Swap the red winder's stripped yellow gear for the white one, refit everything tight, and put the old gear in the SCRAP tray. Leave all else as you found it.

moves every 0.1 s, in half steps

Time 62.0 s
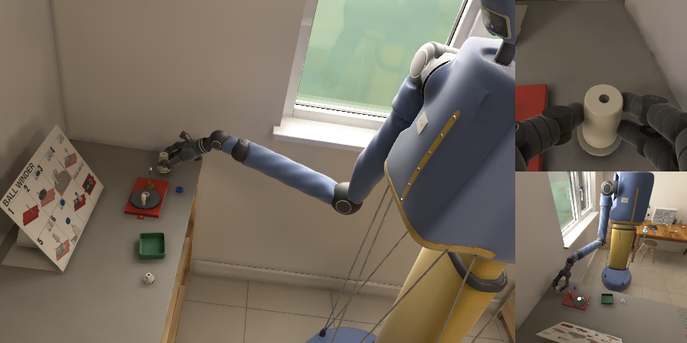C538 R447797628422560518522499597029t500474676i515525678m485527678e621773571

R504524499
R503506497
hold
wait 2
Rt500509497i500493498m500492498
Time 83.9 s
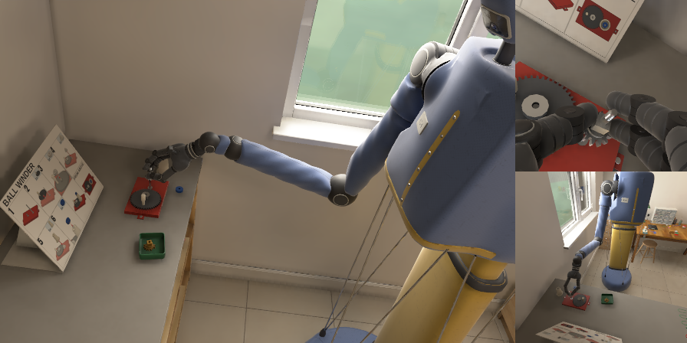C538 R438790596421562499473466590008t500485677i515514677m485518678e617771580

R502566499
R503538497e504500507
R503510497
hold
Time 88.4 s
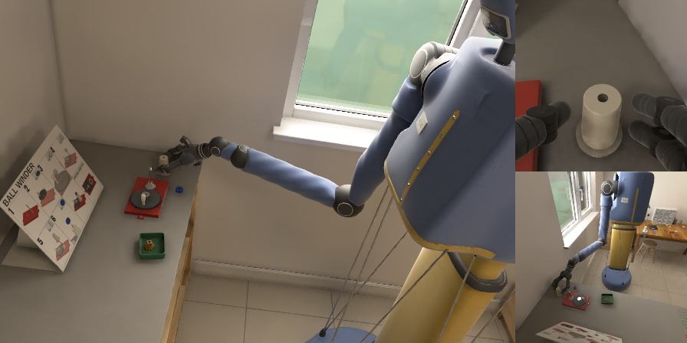C538 R447800628421558522527500596059t500458677i515539678m485540678e622773569

hold
Rt500505500i500495500m500495500
hold
Rt500506500i500494500m500494500
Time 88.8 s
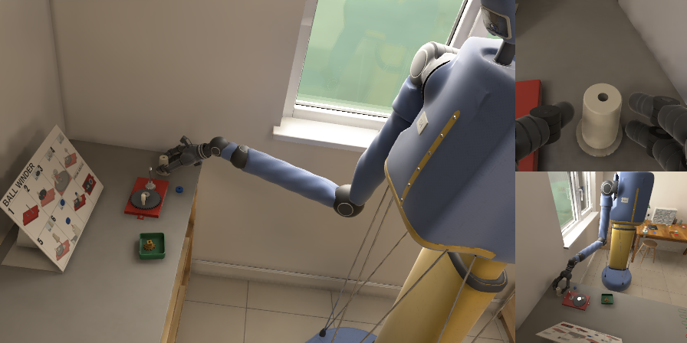C538 R447800628421558522527500596051t500463677i515535678m485536678e622773569

Rt500506500i500494500m500494500
Rt500506500i500494500m500494500
Rt500506500i500494500m500494500
Rt500506500i500494500m500494500
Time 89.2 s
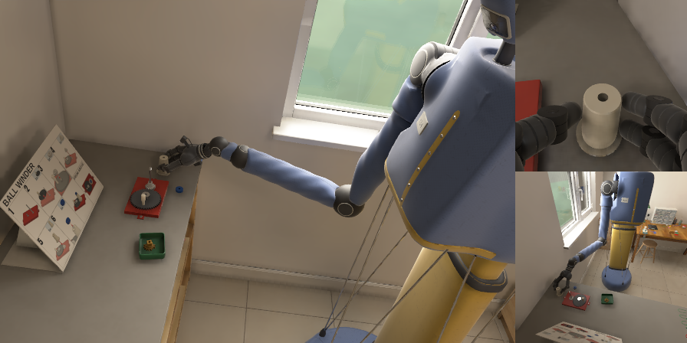C538 R447800628421558522527500596036t500470677i515528678m485529678e622773569

Rt500506500i500494500m500494500
Rt500501500i500494500m500499500
Rt500502499i500499499m500498499
Rt500510497i500494498m500493498
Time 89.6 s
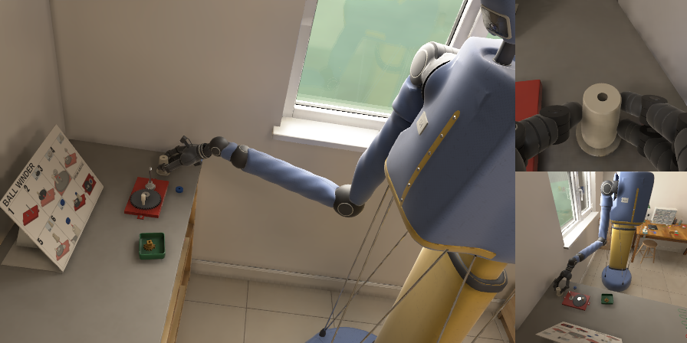C538 R447800628421558522527500596033t500471677i515525678m485527678e622773569

Rt500518494i500489496m500487496
R502490499t500522492i500485495m500484495
R502464494m500483495
R499432489499498502500i500484495e490498505
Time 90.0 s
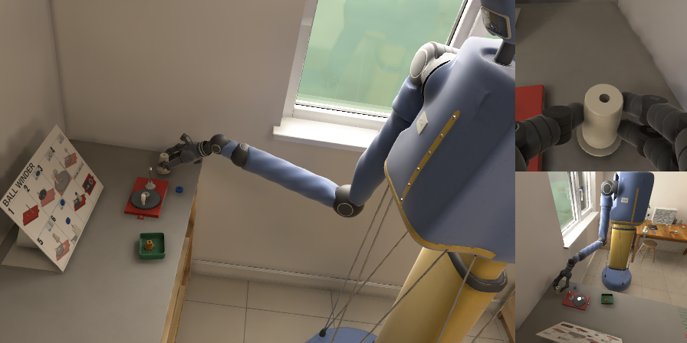C538 R447795628421557522527500596030t500474676i515525678m485527678e622773568

R497408482499496502500t500519493e484496506
R496396478500496500500e477494501
R494398465500496500500e472492496
R490408451500496500500e473492494
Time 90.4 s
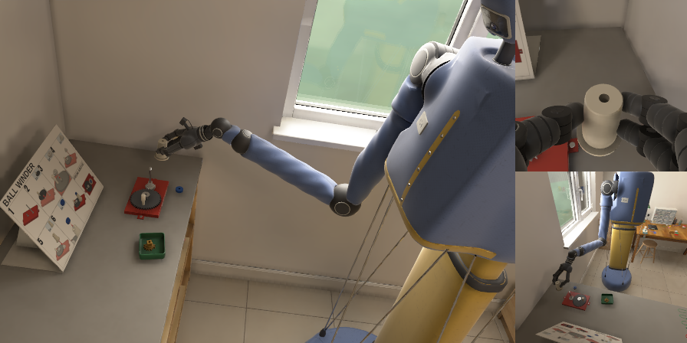C538 R446774621420557520524500597030t500474676i515524678m485527678e618772568

R484432428500496500500e478494491
R479462408500494500500e484496489
R476486399e489498486
R479496404502496501500e491498487
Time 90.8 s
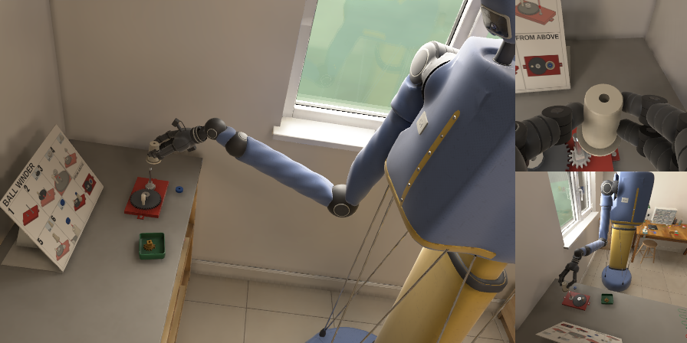C538 R441767601420557517521500598030t500474676i515524678m485527678e615771566

R489500438e494500492
R497498480e495500496
Re495498496
hold
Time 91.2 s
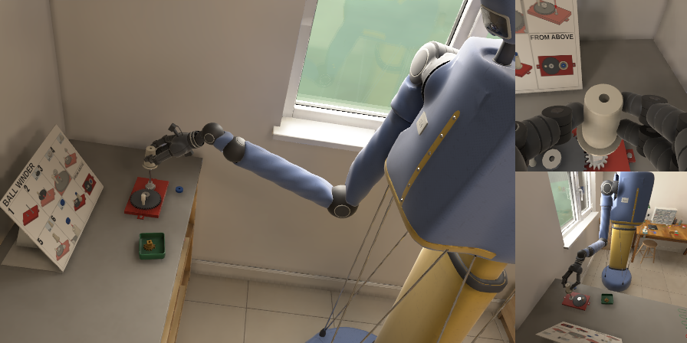C538 R440767597420557517520499598030t500474676i515524678m485527678e615771565

hold
R503504497501500498500
R503510497502500494500
R501518496
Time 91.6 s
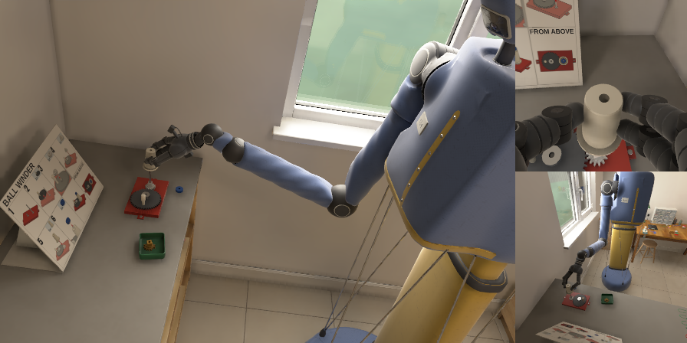C538 R440770596421559517520498598030t500474676i515524678m485527678e615771566

R501522498
R502524499
R502522499
R503514497
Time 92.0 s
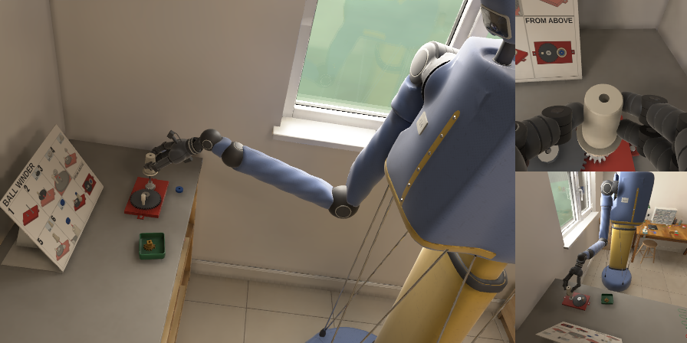C538 R439776596421559517520498598030t500474676i515524678m485527678e616772565

hold
hold
R502496499
R502502499
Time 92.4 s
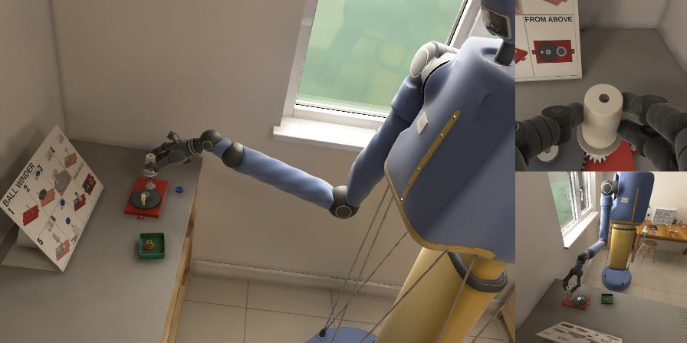C538 R440776597421559517520498598030t500474676i515524678m485527678e616772565

R502532499e506502502
R502562499e510504501
R502562499e509502497
R503540497e505500497
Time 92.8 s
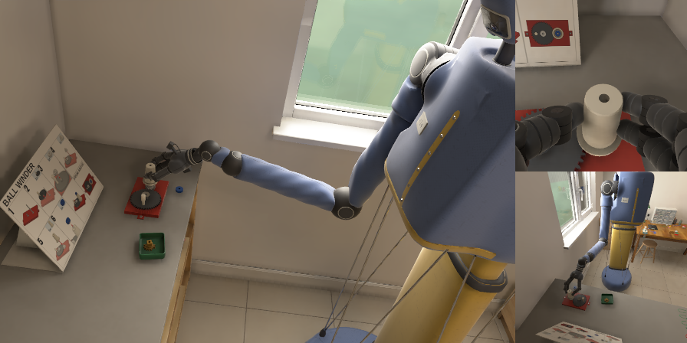C538 R440788597421559517520498598030t500474676i515524678m485527678e618772564

R503518497
hold
hold
hold
R503506497
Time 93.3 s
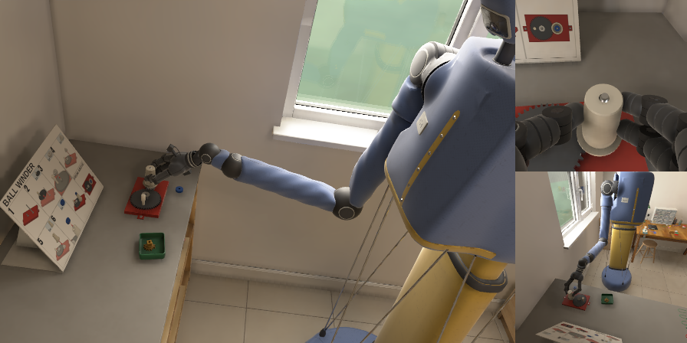C538 R440790597421559517520498598030t500474676i515524678m485527678e619772564

R503514497
R503510497
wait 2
Rt500515495i500488496m500487496
Rt500505499i500496499m500496499
Rt500499500i500501500m500501500
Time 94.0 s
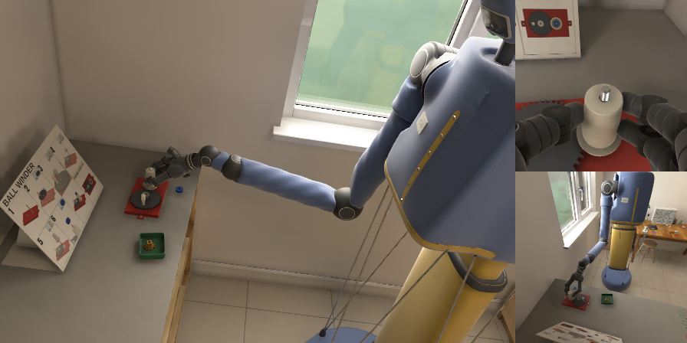C538 R440792597421559517520498598031t500473677i515525678m485527678e620772564

Rt500498500i500502500m500502500
Rt500497500i500503500m500503500
Rt500496500i500503500m500504500
Rt500491500i500510500m500509500
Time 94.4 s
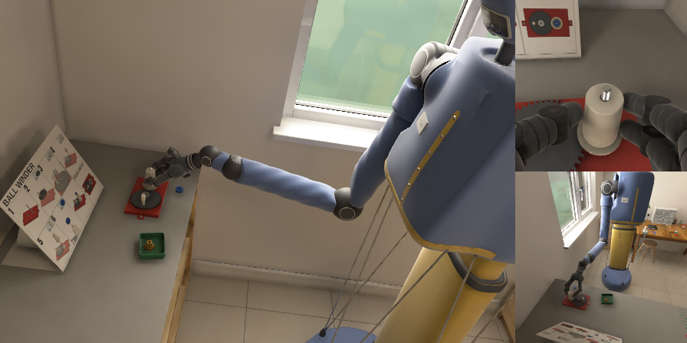C538 R440792596421559517520498598038t500470677i515529678m485531679e620772564

Ri500508500m500506500
hold
hold
R505492497
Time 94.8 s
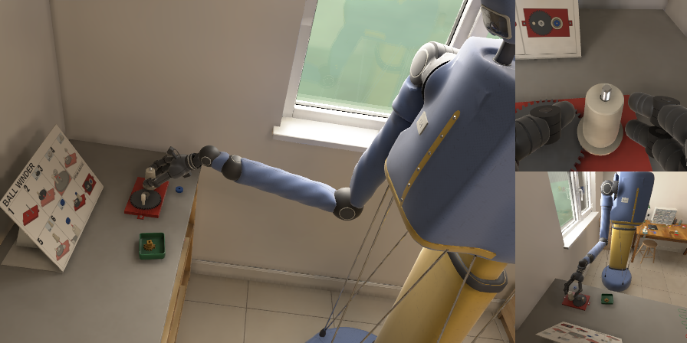C538 R440792596421559517520498598052t500462677i515536679m485536679e620772564

R531472493
R557452490504496495500
R562462495511486483500e525506537
R551484503520476468500
